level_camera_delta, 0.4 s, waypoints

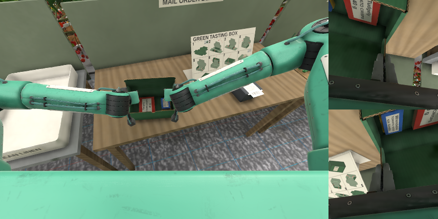R 51 483 437, -5 67 74, -100 -4 -3, 2. L -170 482 414, -10 67 74, -98 5 -17, 2. Base. Head 0 55. Camera 639, 0 82 57, 100 0 0

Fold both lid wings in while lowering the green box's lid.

R503541478539497502498 L499542478539502507516 B500500500
